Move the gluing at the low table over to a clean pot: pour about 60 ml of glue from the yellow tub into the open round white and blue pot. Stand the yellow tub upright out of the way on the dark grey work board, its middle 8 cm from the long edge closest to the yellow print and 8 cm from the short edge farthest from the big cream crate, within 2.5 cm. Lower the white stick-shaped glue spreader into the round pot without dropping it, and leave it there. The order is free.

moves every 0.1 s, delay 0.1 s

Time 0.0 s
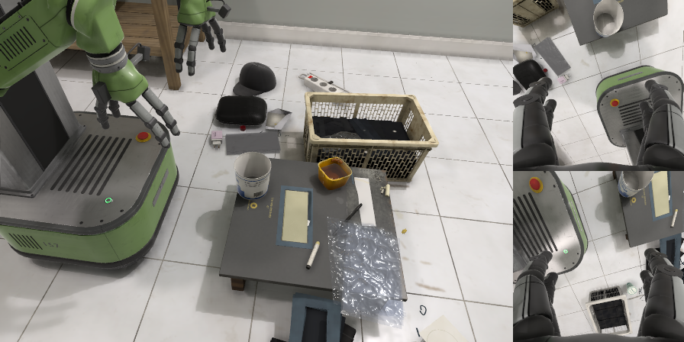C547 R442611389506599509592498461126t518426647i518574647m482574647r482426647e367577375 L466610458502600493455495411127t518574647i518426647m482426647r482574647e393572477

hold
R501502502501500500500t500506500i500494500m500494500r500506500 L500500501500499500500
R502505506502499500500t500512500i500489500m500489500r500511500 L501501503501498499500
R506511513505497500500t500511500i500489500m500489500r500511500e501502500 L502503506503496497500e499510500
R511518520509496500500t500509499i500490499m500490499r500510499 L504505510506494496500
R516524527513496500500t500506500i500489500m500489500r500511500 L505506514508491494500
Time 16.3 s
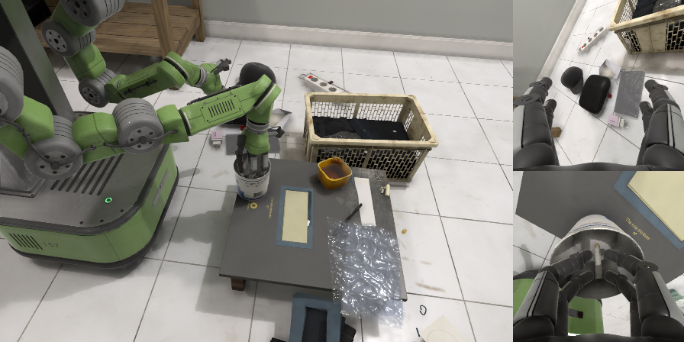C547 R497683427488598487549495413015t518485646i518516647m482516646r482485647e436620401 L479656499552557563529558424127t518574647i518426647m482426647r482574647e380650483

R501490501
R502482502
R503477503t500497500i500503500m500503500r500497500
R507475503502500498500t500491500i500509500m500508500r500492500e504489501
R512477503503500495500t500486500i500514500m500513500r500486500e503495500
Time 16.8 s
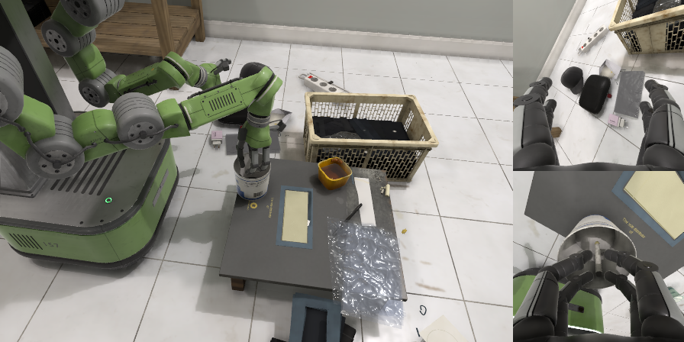C547 R499675428488598487549495413018t518483646i518517647m482517647r482483647e437615402 L479656499552557563529558424127t518574647i518426647m482426647r482574647e380650483

R518484502505500491500t500483500i500517500m500517500r500483500e501503497 Le499497500
R523490502506501488500t500483500i500518500m500518500r500482500e499510495 Le498494501
R526495501508501486500t500483500i500518500m500519500r500481500
R529497501509501484500t500482500i500519500m500519500r500481500
R530498500509501482500t500482500i500519500m500519500r500481500
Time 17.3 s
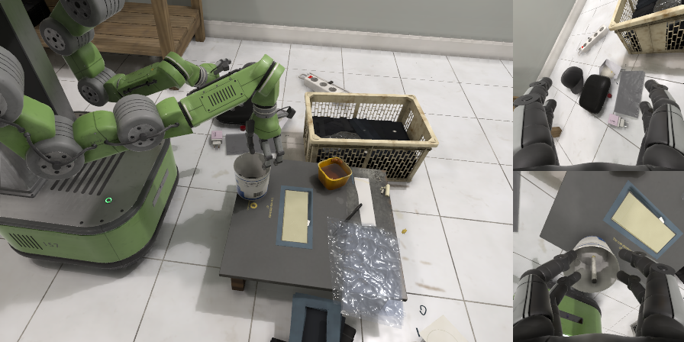C547 R509669430504600497548496412063t518460647i518539647m482539647r482461647e437619400 L479656499552557563529558424127t518574647i518426647m482426647r482574647e379649483

R530500500509501482500t500482500i500519500m500519500r500481500
R530501501509500482500t500484500i500517500m500517500r500483500
R530503501509500482500
R530506501509501482500
R531510501509501482500t500498500
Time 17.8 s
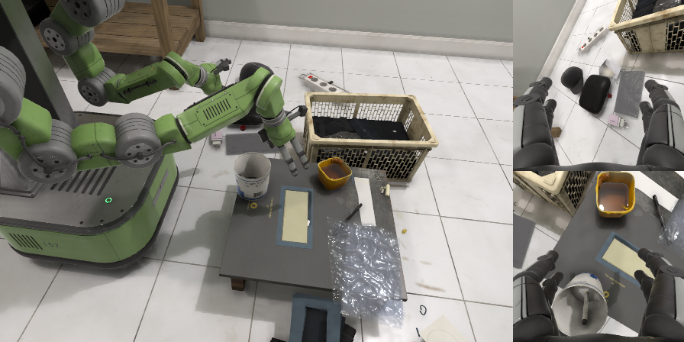C547 R526669431534593514546497411116t518434647i518566647m482566647r482434647e435628396 L479656499552557563529558424127t518574647i518426647m482426647r482574647e379649483

R531512501509501482500t500501500
R530513501509501482500t500501500
R530514501510501482500
R530514501510501482500
R527512501508500483500
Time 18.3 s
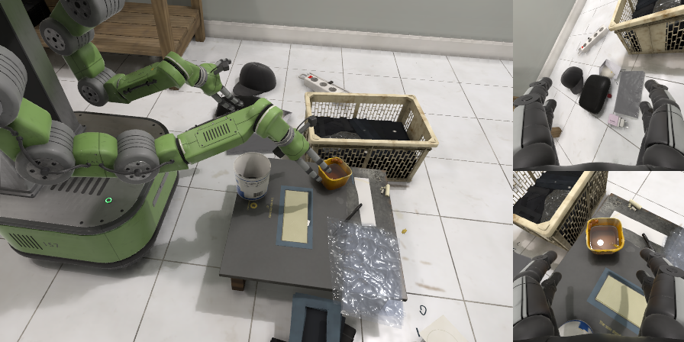C547 R543675432559576527543499410118t518433647i518567647m482567647r482433647e433637392 L479656499552557563529558424127t518574647i518426647m482426647r482574647e379649483

R522510500507500485500
R516507500505501489500
R509504500503501493500
R504502500
hold
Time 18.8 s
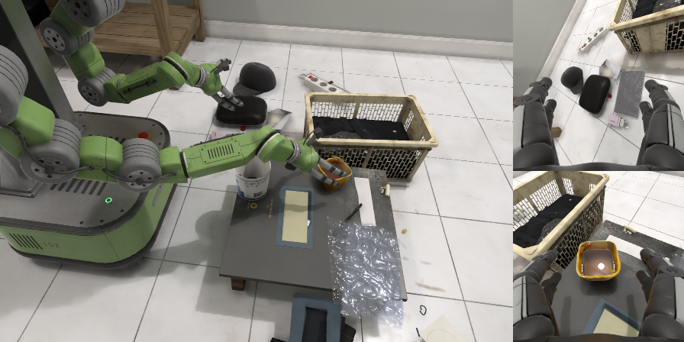C547 R554679433574558534542500409118t518433647i518567647m482567647r482433647e434641391 L479656499552557563529558424127t518574647i518426647m482426647r482574647e379649483

hold
hold
hold
R501502501t500502500i500498500m500498500r500502500
R503505502t500504500i500493500m500493500r500507500
R506511503t500504500i500491500m500491500r500509500
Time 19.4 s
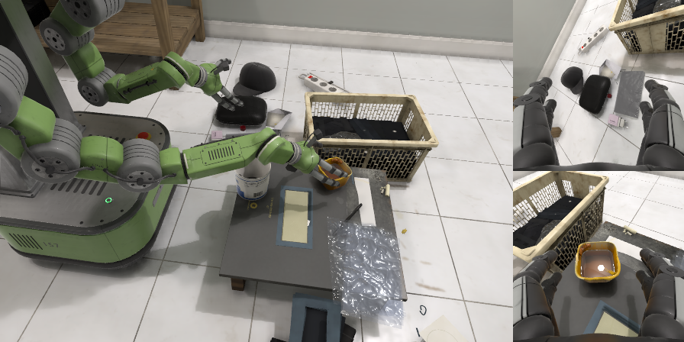C547 R555681434574558534542500409114t518435647i518565647m482565647r482435647e435641391 L479656499552557563529558424127t518574647i518426647m482426647r482574647e379649483

R509515505t500503500i500497500m500497500r500503500
R511521506501501500500i500497499m500497499r500503499
R513523506t500502500
R513523506t500503500
R511518505t500504500i500497500m500497500r500503500
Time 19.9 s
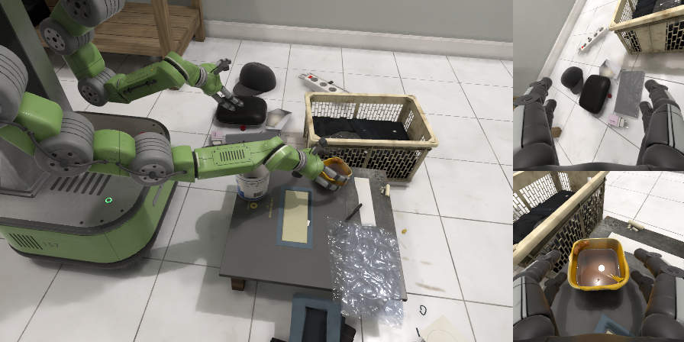C547 R561691436574557534541501409103t518439647i518558646m482558646r482442646e441638393 L479656499552557563529558424127t518574647i518426647m482426647r482574647e379649483

R507512503t500504499i500496500m500496500r500504500
R503507501t500504499
R501503501t500503500
Rt500502501i500494501m500494501r500506501
Rt500500501i500499500m500499500r500501500
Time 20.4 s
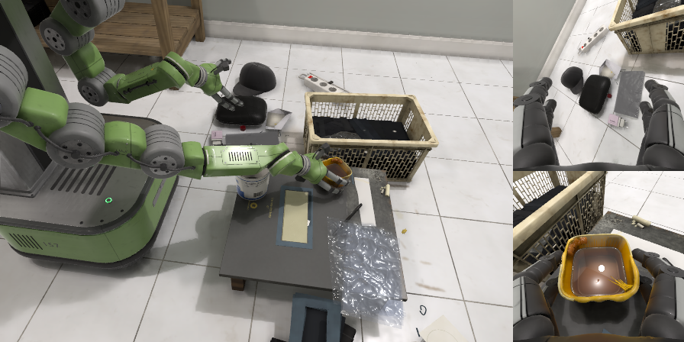C547 R564696438575557534541500409094t518445646i518554646m482554646r482446646e447634396 L479656499552557563529558424127t518574647i518426647m482426647r482574647e379649483

Rt500502500i500495500m500495500r500505500
Rt500507500i500489500m500489500r500511500
Rt500504500i500496500m500496500r500504500
Rt500507500i500499500m500495500r500505500
Rt500502500i500494500m500496500r500505500
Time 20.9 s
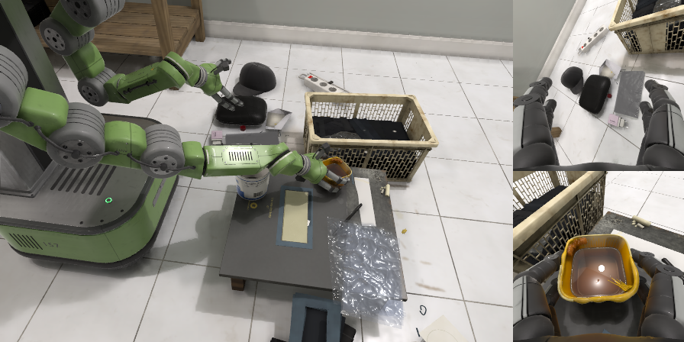C547 R564696438575557534541500409083t518450647i518548647m482546647r482453647e447634396 L479656499552557563529558424127t518574647i518426647m482426647r482574647e379649483

Rt500507500i500485499m500487499r500514499
Rt500512500i500475498m500479498r500521498
Rt500514499m500479497
Rr500521498
Rm500481498
hold
Rt500513500
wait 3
R500498500
hold
hold
R499494499
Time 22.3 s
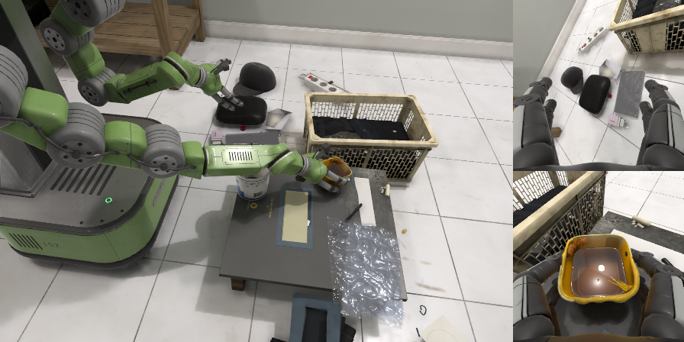C547 R564696438575557534541500409079t518451647i518546647m482543647r482456647e447634396 L479656499552557563529558424127t518574647i518426647m482426647r482574647e379649483

R498488499
R496479498500499500500
R494470497500498500500
R491461496500496500500
R488457495500495500500
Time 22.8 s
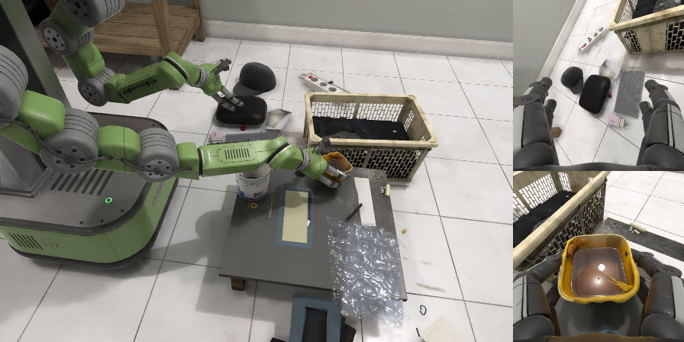C547 R562688437574558535542500409079t518451647i518546647m482543647r482456647e443636394 L479656499552557563529558424127t518574647i518426647m482426647r482574647e379649483

R482458492500493499500
R476463490501491500500
R470471487501489500500
R465478486500487500500e477512485
R459487483500485500500e474514484
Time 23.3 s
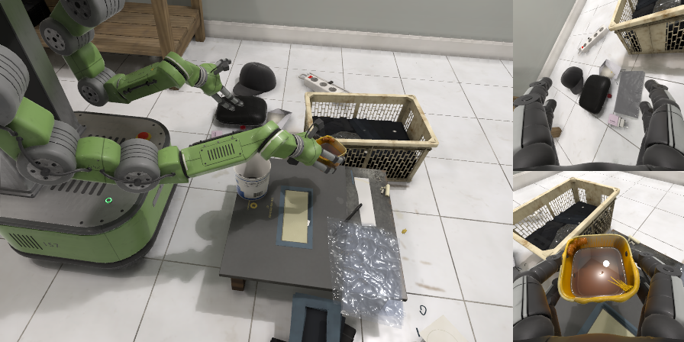C547 R551668432569557545554500416079t518451647i518546647m482543647r482456647e433640388 L479656499552557563529558424127t518574647i518426647m482426647r482574647e379649483

R455492482500484500500e473513484
R452496481499484500500
R452498482498484500500
R453498483495486501500
R456497484491490500500
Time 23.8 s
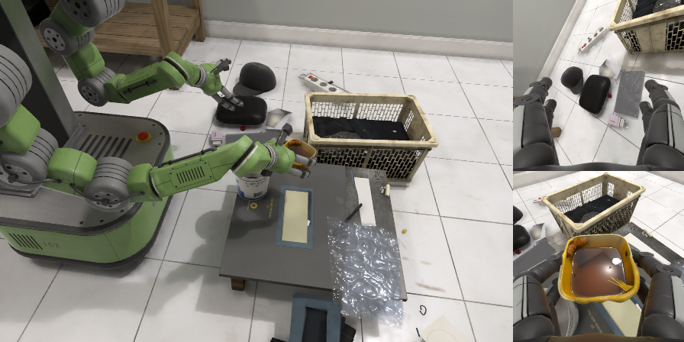C547 R527665423555558560574498433079t518451647i518546647m482543647r482456647e418646380 L479656499552557563529558424127t518574647i518426647m482426647r482574647e379649483

R461496486488494499500
R466496489487496499500
R473496492488498500500
R479497493490499500500
R486498496493499500500
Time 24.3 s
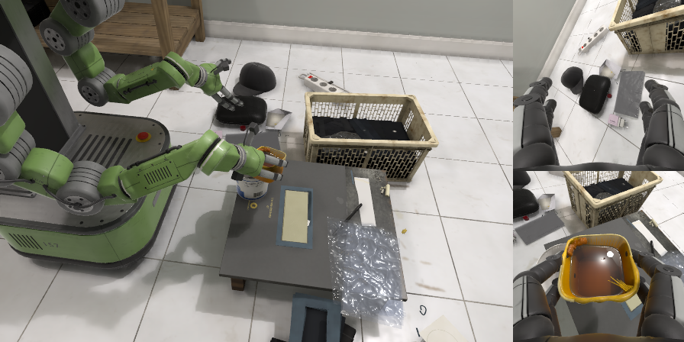C547 R508663415551568553581484443079t518451647i518546647m482543647r482456647e404647379 L479656499552557563529558424127t518574647i518426647m482426647r482574647e380649483

R491499498496500500500
R496499499498500500500
hold
hold
hold
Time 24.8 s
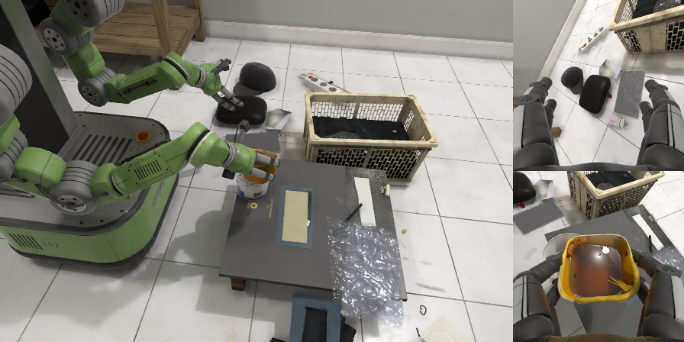C547 R504663414551572548581480444079t518451647i518546647m482543647r482456647e401647379 L479656499552557563529558424127t518574647i518426647m482426647r482574647e380649483

hold
hold
R499500500
hold
hold
